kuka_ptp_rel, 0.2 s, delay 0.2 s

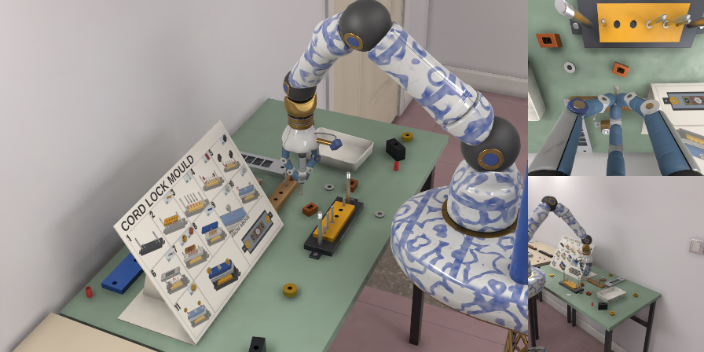R joints -16 42 -32 108 35 40 -98, 507 -73 95, 2 0 -100, 49 87 1, 2, tips 0 -9 146, 7 4 147, -8 5 146. Torso joints 583. Base. Camera -198 1341 1209, 41 -71 -57, -88 -46 -5

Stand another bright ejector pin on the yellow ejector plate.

PTP_REL {A1 -1.36, A2 -4.01, A3 0.43, A4 7.11, A5 -0.19, A6 -3.97, A7 -0.26}
GRIP(0.0)
